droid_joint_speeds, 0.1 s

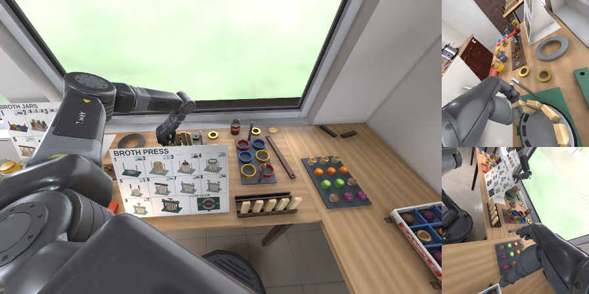R joints -47 117 45 74 145 -81 -79, 448 -399 385, 0 0 -100, 17 99 0, 96, tips 15 -12 123, 21 106 124, 4 106 125, -13 107 122, -28 104 102. L joints 94 53 -124 73 89 -95 160, 414 494 137, 0 -1 -100, 77 -63 1, 7, tips 16 -35 124, 25 -56 125, 7 -57 125, -10 -43 56, -22 -42 51. Torso joints 374. Base. Head 27 48. Camera 63 36 685, 59 31 -75, 46 -89 0

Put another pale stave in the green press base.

[0.00, 0.00, 0.00, 0.00, 0.00, 0.00, 0.00, 0.00, 0.000, 0.000, 0.000, 0.000, 0.000, 0.000, 0.000, 0.000, 0.000, 0.000, 0.000, 0.000, 0.000, 0.000, 0.000, -0.06, 0.00, 0.00, -0.03, -0.01, 0.06, 0.00, 1.00, 0.000, 0.000, 0.000, 0.000, 0.000, 0.000, 0.000, 0.000, 0.000, 0.000, 0.000, 0.000, 0.000, 0.000, 0.000, 0.000, 0.000, 0.000, 0.00, 0.00, 0.00]
